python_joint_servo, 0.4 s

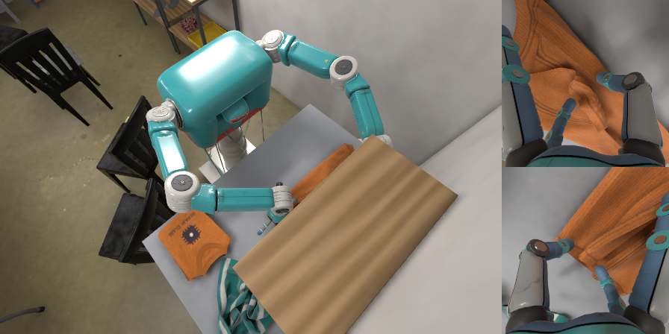R joints 100 43 -95 79 105 -75 53, 546 -160 32, 0 -1 -100, 100 1 0, 42, tips 0 -28 123, 95 0 109, 0 28 123, -95 0 110. L joints 98 34 -95 49 -70 79 33, 625 192 37, 0 -1 -100, 100 2 0, 41, tips 0 27 123, 94 0 110, 0 -27 124, -95 0 109. Torso joints 322. Base. Camera 680 -334 949, -36 23 -90, 65 75 -7
right.servo_j([1.748, 0.750, -1.652, 1.384, 1.833, -1.315, 0.927])
right.gripper.move(0.042)
right.move_thumb(0.000, -0.028, 0.123)
right.move_index(0.095, 0.000, 0.109)
right.move_middle(0.000, 0.028, 0.123)
right.move_ring(-0.095, 0.000, 0.110)
left.servo_j([1.717, 0.592, -1.662, 0.858, -1.220, 1.386, 0.582])
left.gripper.move(0.041)
left.move_thumb(0.000, 0.027, 0.123)
left.move_index(0.094, 0.000, 0.110)
left.move_middle(0.000, -0.027, 0.124)
left.move_ring(-0.095, 0.000, 0.109)
torso.move(0.322)
base.move(0.000, 0.000, 0.000)

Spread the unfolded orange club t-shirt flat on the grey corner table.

right.servo_j([1.746, 0.738, -1.649, 1.358, 1.834, -1.320, 0.912])
right.gripper.move(0.040)
right.move_thumb(0.000, -0.027, 0.123)
right.move_index(0.096, 0.000, 0.108)
right.move_middle(0.000, 0.027, 0.123)
right.move_ring(-0.097, 0.000, 0.108)
left.servo_j([1.716, 0.575, -1.660, 0.816, -1.218, 1.395, 0.560])
left.move_thumb(0.000, 0.028, 0.123)
left.move_index(0.096, 0.000, 0.108)
left.move_ring(-0.096, 0.000, 0.109)
